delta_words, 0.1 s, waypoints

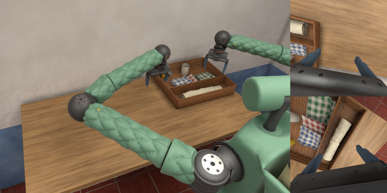R 464 796 1283, -1 100 -1, 89 1 -45, 108. L 94 797 1128, -7 98 17, -92 0 -39, 107. Base. Camera 1019, 2 63 78, 100 -4 0

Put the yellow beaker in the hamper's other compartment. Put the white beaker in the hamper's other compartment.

R right 9 down 1 near 21 ccw 1 L left 18 up 1 near 28 ccw 1 B500499500
